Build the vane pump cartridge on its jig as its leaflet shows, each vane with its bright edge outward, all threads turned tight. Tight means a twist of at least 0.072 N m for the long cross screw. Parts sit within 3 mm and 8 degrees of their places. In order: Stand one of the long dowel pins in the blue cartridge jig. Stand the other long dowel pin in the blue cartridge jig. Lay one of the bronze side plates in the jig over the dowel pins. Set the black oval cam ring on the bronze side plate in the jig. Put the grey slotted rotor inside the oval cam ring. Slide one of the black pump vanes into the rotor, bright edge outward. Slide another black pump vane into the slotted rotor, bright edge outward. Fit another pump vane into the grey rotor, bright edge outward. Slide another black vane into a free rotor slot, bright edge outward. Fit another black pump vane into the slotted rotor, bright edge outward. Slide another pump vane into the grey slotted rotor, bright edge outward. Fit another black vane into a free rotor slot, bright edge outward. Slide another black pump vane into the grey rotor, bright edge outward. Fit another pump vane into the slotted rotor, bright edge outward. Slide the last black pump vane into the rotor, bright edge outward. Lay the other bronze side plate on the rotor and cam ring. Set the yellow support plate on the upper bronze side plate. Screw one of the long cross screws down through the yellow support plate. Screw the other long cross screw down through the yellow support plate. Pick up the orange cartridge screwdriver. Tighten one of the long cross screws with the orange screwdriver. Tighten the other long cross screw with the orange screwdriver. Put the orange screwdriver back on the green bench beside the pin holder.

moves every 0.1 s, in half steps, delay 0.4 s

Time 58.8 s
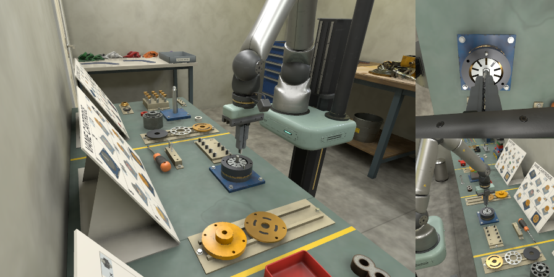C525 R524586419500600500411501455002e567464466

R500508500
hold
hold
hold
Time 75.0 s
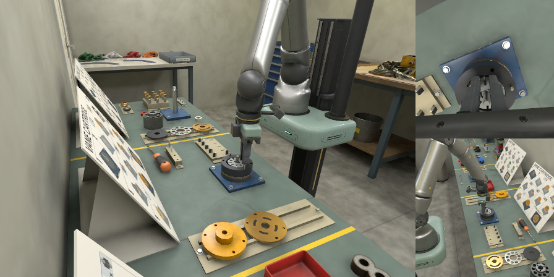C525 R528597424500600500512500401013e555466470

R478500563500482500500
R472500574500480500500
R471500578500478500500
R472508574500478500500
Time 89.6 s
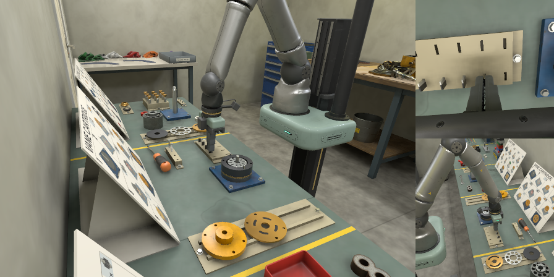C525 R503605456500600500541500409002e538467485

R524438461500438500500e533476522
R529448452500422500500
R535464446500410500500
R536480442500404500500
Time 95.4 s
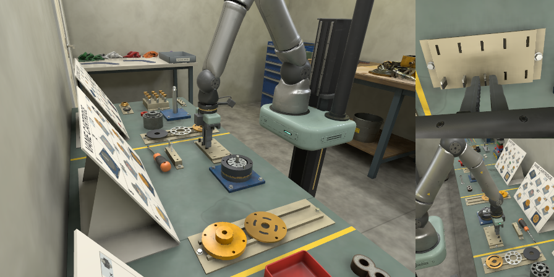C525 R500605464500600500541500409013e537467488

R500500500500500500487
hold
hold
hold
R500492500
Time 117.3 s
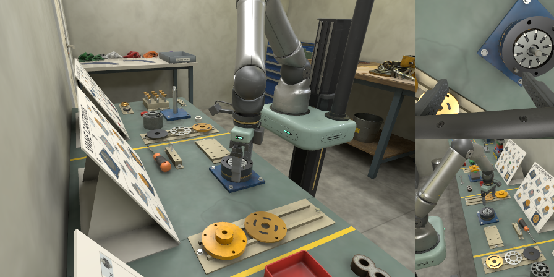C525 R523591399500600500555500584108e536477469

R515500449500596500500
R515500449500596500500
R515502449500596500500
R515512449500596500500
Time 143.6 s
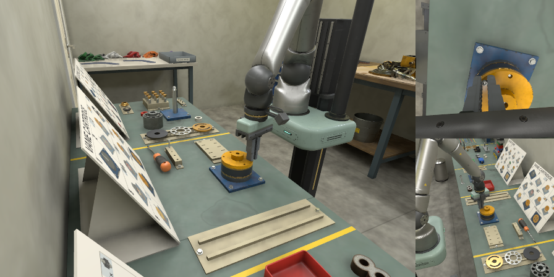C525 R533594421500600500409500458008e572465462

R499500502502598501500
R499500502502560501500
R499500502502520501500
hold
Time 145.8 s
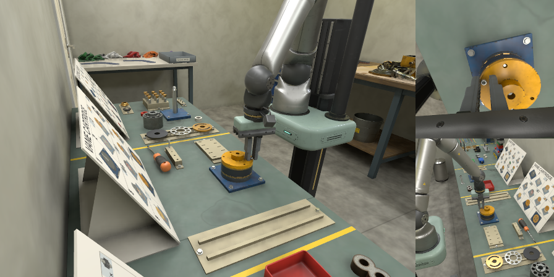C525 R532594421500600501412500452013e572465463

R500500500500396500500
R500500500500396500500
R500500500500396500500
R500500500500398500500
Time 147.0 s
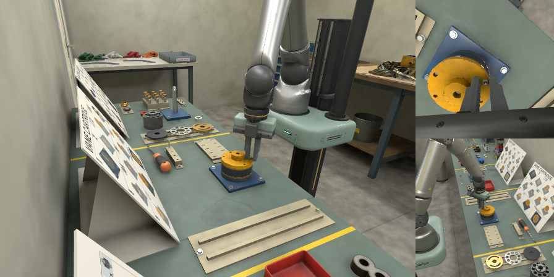C525 R532594421500600500597500478013e553465474

R500500500500396500500
R500500500500396500500
R500500500500396500500
R500500500500398500500
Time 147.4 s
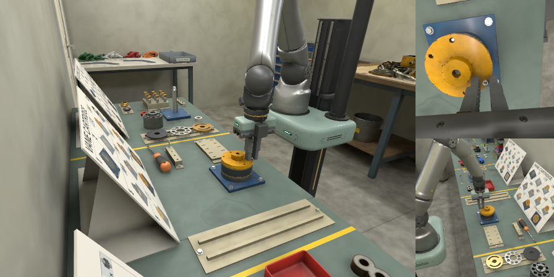C525 R532594421500600500584500555013e546466478

R500500500500398500500
R500500500500396500500
R500500500500396500500
R500502500500396500500
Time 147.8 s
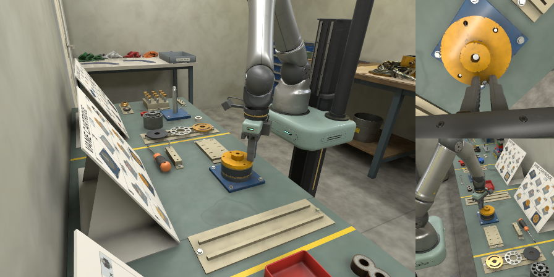C525 R532594421500600500518500598013e539468482

R500502500500396500500
R500500500500404500500
R500500500500442500500
R500500500
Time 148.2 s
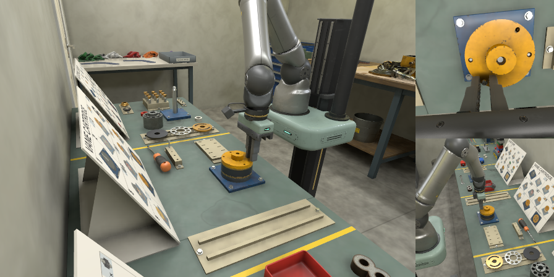C525 R532594421500600500434500575013e531472486

R500500500500498500500
hold
R500500500500500500487
hold
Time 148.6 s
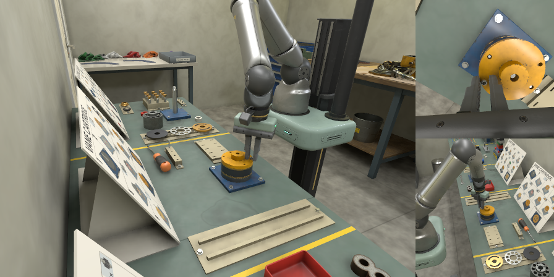C525 R532594421500600500407500538013e527475488

hold
hold
R497500500500508500500
R497500500500546500500
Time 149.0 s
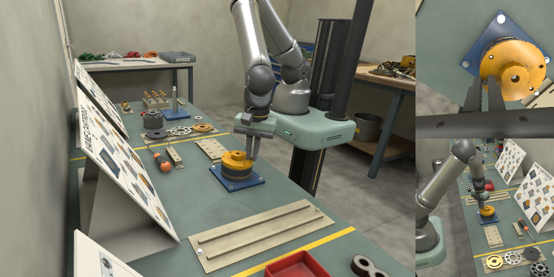C525 R532594421500600500407500537008e527475488

R497500500500586500500
R499500502500602500500
R499500502500606500500
R499500502500606500500
R497500500502606501500
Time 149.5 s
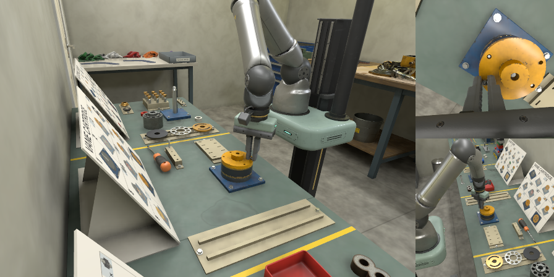C525 R532594421500600500419500558008e530473486

R498500499502606501500
R498500499502606501500
R498500499500606500500
R498500499499606502500
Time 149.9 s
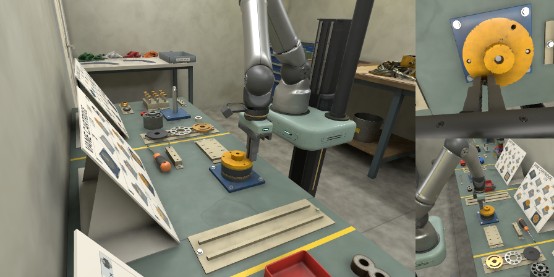C525 R532594421501600500486500599008e538469482

R498500499500604503500
R498500499500604500500
R498500499500606500500
R498500499500606500500
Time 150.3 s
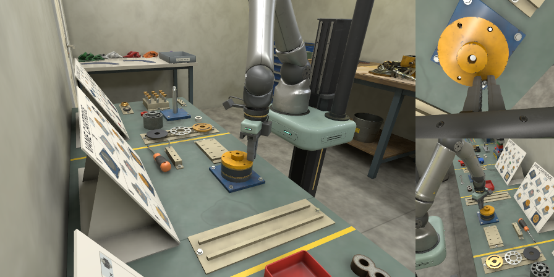C525 R532594421500600500571500571008e545466478

R498500499500606500500
R498500499500604500500
R498500499502604501500
R498500499502606501500
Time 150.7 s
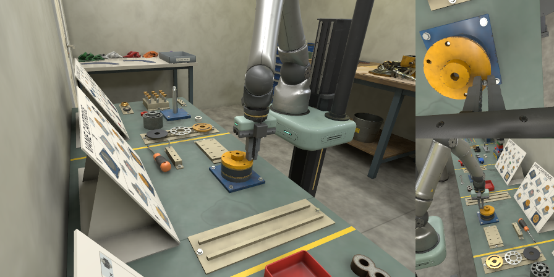C525 R532594421500600500600500508008e552465474

R497500498499606502500
R496500499499604502500
R496500499499604502500
R497500500502606501500
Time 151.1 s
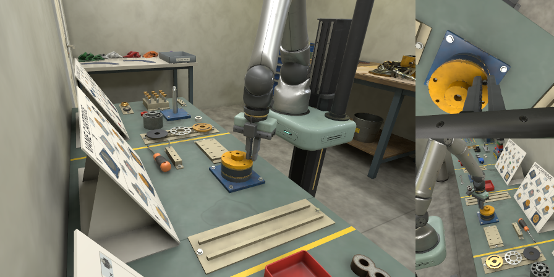C525 R533594421501600501574500433008e558464471

R497500500502606501500
R497500500500604503500
R497500500499604502500
R497500500500606500500
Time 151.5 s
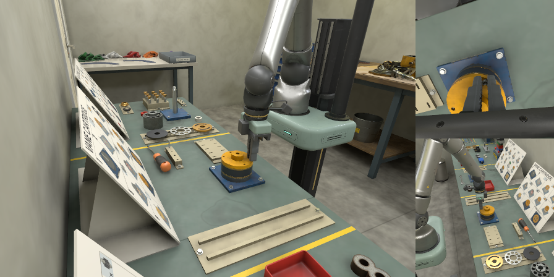C525 R533594421501600500503500400008e564464467

R497500500502606501500
R497500500502604501500
R497500500500604500500
R497500500500606500500
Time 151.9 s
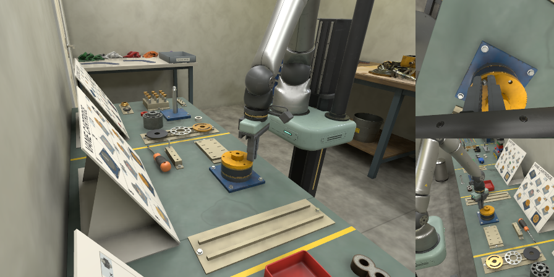C525 R533594421500600500429500430008e570465463

R497500500502606501500
R497498500502596501500
R497498500500560503500
hold
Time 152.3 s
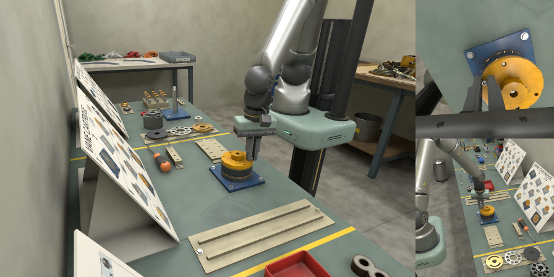C525 R532594421501600500400501503008e577467459

hold
hold
R497498500500500500510
R497498500500500500505
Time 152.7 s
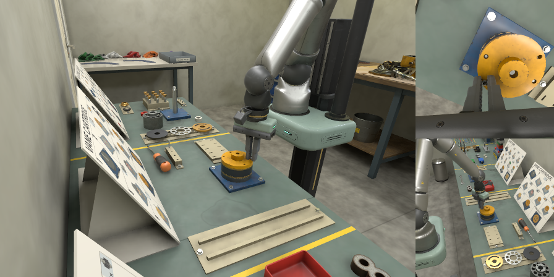C525 R532594421500600500418500557008e581468457

hold
R503502500
R502502501500474500500
R502500501500432500500
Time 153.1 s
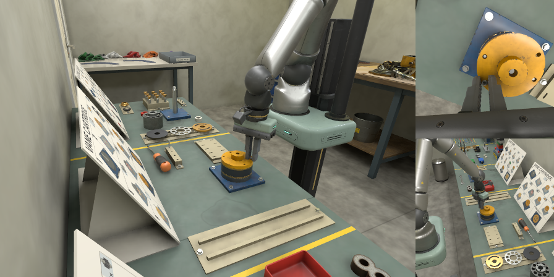C525 R532594421500600500418500558018e581468457

R500500500500404500500
R500500500500396500500
R500500500500396500500
R500500500500394500500
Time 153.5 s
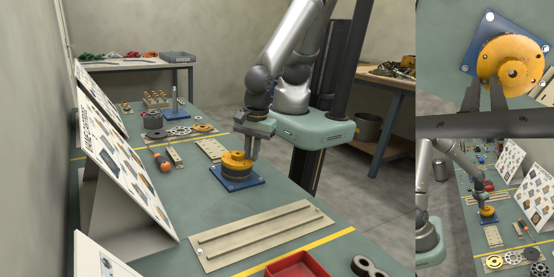C525 R532594421500600500410500544013e579467458

R500500500500394500500
R500500500500396500500
R500500500500396500500
R500500500500396500500
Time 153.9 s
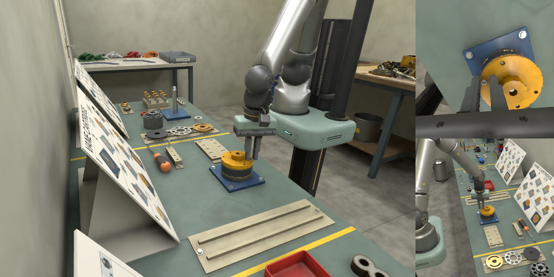C525 R532594421500600500406500466013e572465462

R500500500500396500500
R500500500501396498500
R500500500501396498500
R500500500500396500500
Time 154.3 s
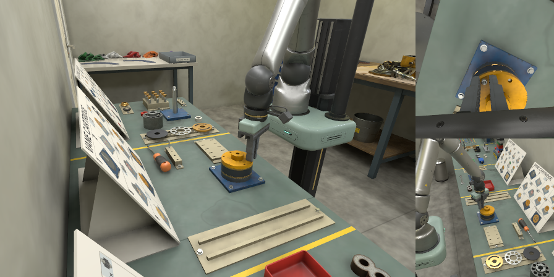C525 R532594421499600500460500408013e566464466

R500498500500394500500
R500500500500394500500
R500500500500396500500
R500500500500396500500
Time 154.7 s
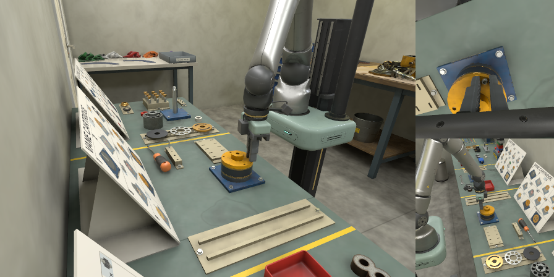C525 R532594421500600500539500408013e560464470

R500500500500396500500
R500500500501396498500
R500500500501396498500
R500500500500396500500
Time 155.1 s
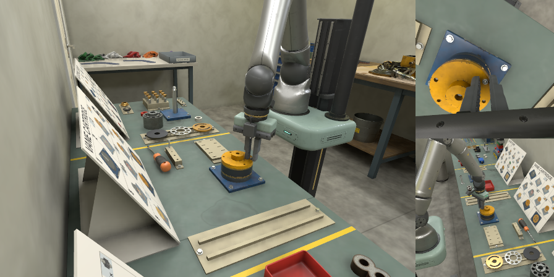C525 R532594421500600500594500466013e554464473

R500500500500396500500
R500500500500396500500
R500502500498396499500
R500500500500394500500
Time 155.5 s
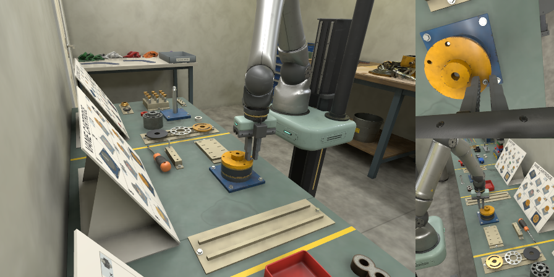C525 R532594421500600500590500544013e547466477

R499500502500396500500
R500500500500396500500
R500500500500396500500
R500500500500396500500
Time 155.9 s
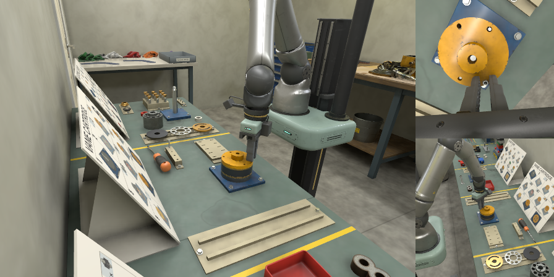C525 R532594421500600500529500596013e540468481

R500500500500396500500
R500500500500396500500
R500502500500418500500
R500502500500462500500
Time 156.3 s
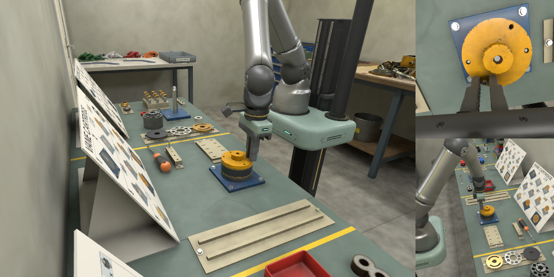C525 R532594421500600500451500587013e532471485

hold
hold
hold
R500500500500500500487
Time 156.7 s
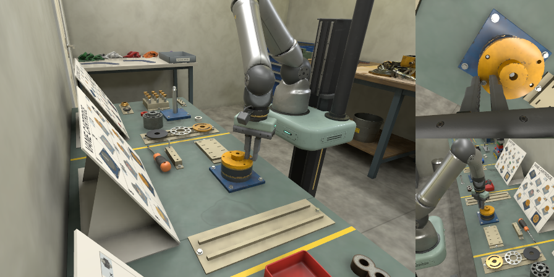C525 R532594421499600500407499538013e526475488

hold
hold
hold
R499500502500526500500
R499500502500568500500
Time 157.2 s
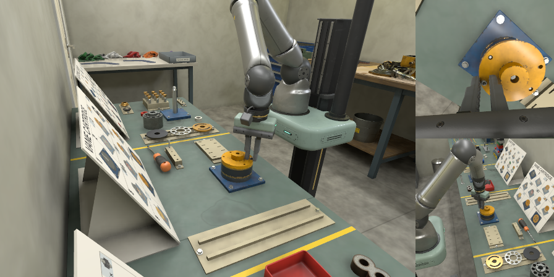C525 R532594421500600500407500537008e526475488

R499500502500596500500
R499500502500604500500
R499500502500606500500
R499500502500606500500
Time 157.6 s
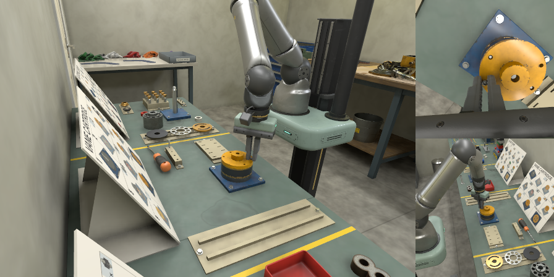C525 R532594421500600500414500551008e529473487

R500500500500604500500
R500500500502604501500
R500500500502604501500
R500500500500604500500
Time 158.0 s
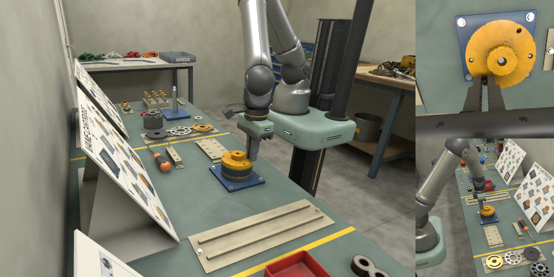C525 R532594421500600500487500599008e537469483

R498498499500606500500
R498498499500604500500
R498498499500604500500
R498498499500604500500
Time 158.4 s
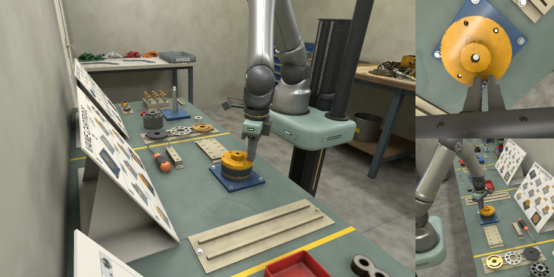C525 R532594421500600500554500584008e545466479

R498498499500604500500
R498498499500604500500
R497498498499606502500
R497498498500606503500
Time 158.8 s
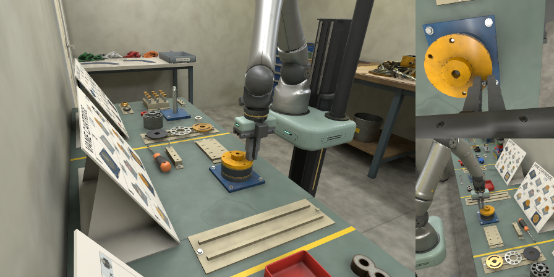C525 R532594421500600500598500518008e551465475

R497498498502604501500
R497498498500604500500
R496498499499604502500
R496498499499604502500
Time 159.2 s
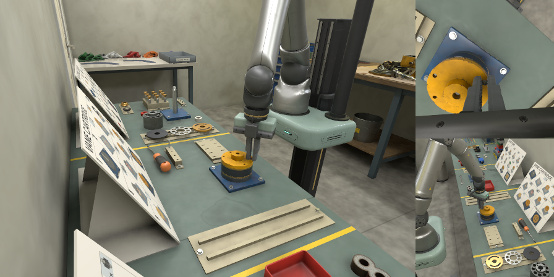C525 R533594421500600500581500441008e557464471

R496498499500606503500
R496498499500606503500
R496498499500604500500
R497498500500604500500
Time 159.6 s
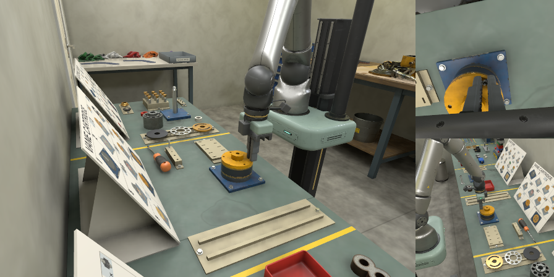C525 R533594421501600500513500401008e563464468

R497498500500604503500
R496498502502604501500
R496498502502606501500
R496498502502606501500
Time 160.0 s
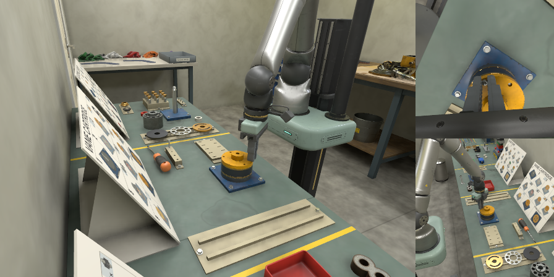C525 R533594421501600500437501423008e569465464

R497498500502604501500
R499498502502604501500
R499498502500580503500
R499498502500536503500
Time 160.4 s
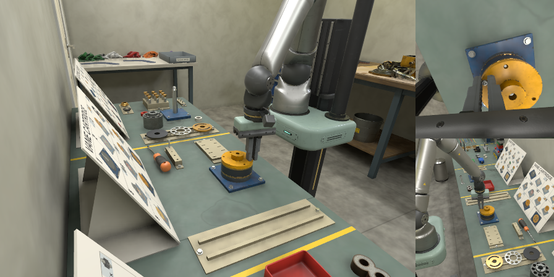C525 R532594421501600500400501493008e576466460

R499498502500508500500
hold
hold
R499498502500498500510
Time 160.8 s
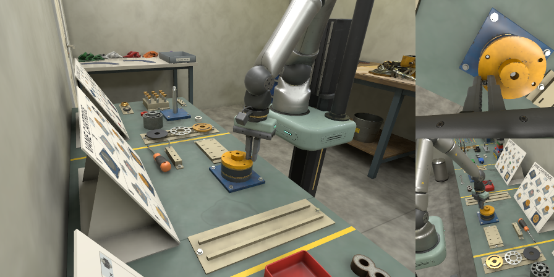C525 R532594421500600500417500556008e581468457

R499498502500500500505
hold
hold
R500502500500474500500
